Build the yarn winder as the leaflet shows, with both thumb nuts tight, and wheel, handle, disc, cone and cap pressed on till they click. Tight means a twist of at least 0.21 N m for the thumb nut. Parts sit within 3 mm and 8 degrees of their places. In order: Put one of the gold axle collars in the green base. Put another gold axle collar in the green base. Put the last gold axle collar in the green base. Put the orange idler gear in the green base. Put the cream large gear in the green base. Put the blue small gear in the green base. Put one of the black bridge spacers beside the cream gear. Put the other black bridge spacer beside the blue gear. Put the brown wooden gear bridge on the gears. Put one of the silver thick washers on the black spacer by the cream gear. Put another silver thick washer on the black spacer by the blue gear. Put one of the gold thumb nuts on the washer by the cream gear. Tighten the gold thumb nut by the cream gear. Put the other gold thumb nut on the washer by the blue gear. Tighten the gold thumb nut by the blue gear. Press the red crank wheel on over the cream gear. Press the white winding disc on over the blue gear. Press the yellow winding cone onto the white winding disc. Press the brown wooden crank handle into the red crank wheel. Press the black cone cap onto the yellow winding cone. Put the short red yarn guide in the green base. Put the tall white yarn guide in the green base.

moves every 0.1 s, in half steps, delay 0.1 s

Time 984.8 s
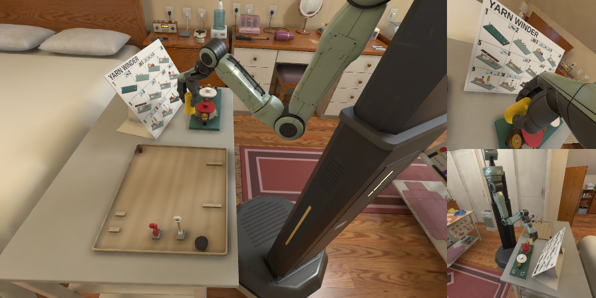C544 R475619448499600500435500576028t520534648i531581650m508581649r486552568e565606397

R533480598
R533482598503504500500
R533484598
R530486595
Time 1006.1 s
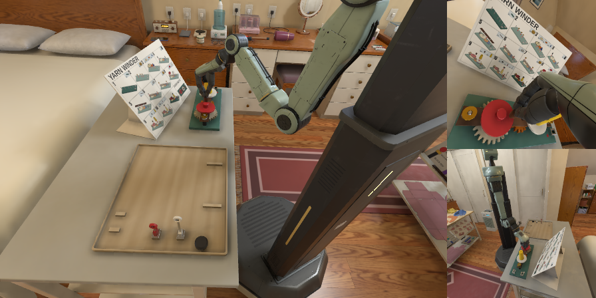C544 R489624471500600500411500546000t519550648i531562650m508562650r487549573e569606403

Rt501505499m501498499r500500501
Rt501505499i499495499r500500502
Rr500500502
R500504500
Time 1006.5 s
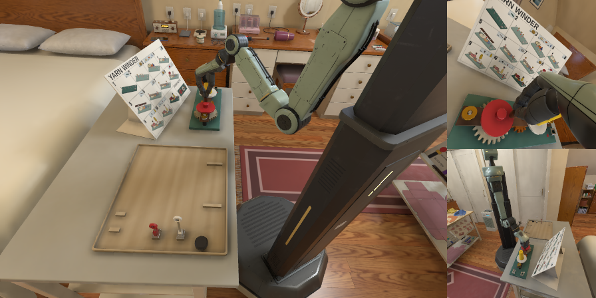C544 R489624471500600500411500546000t519550648i531560650m508562649r487549573e569606403

R500508500r500500501
R501512498
R501516498
R501518498
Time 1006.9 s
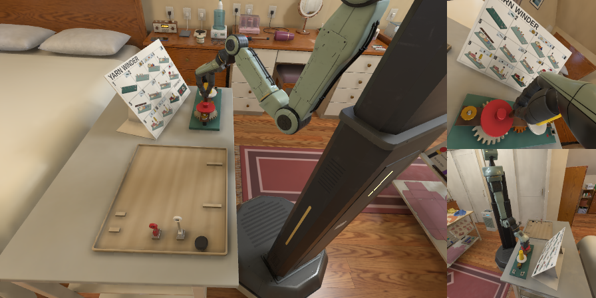C544 R489624471500600501411499546000t519550648i531560650m508562649r487549575e569606403

R500522497
R500524497
hold
hold
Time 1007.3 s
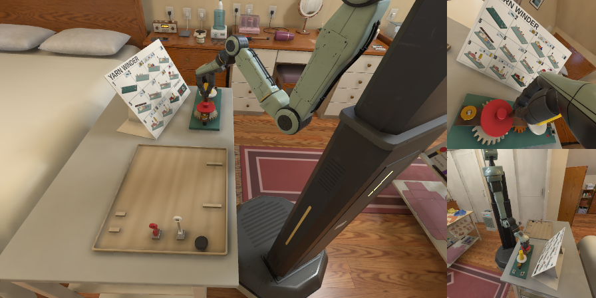C544 R489625471499600501411499546000t519550648i531560650m508562649r487549575e569606403

R500518497
R500512497
R501506498
R501500498
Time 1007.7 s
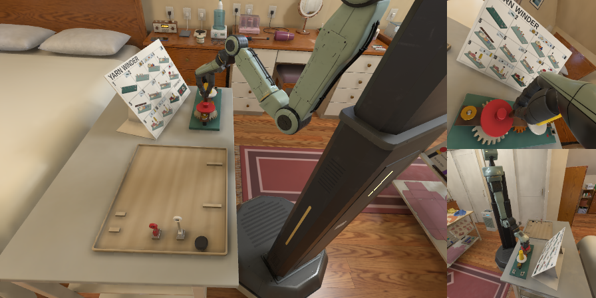C544 R489625471500600501411500546000t519550648i531560650m508562649r487549575e569606403

hold
R500500497t500503499i499499499
Rt501504499r500499501
Rt501505498i499498499
